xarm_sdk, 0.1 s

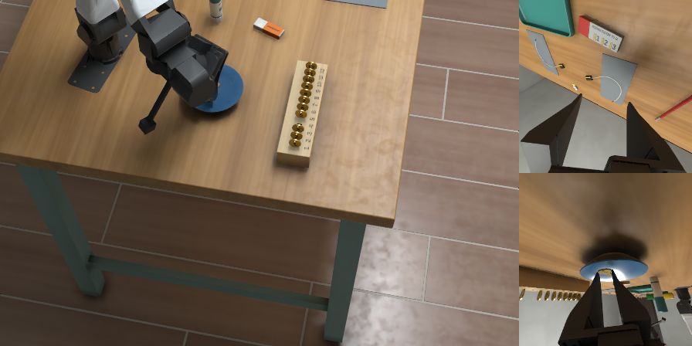R 307 -343 37, 24 57 -79, -95 28 -9, 20. L 333 342 112, 43 -34 -84, -6 91 -40, 75. Camera 769 -1142 1292, -21 46 -86, 92 39 -2
right.set_servo_cartesian([306.9, -342.9, 37.4, -173.3, 37.7, -102.4])
right.set_gripper_position(231)
left.set_servo_cartesian([333.0, 342.1, 112.2, -154.3, 21.6, -166.1])
left.set_gripper_position(850)

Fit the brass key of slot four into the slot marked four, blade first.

right.set_servo_cartesian([328.8, -359.5, 56.8, -170.3, 33.2, -97.9])
right.set_gripper_position(222)
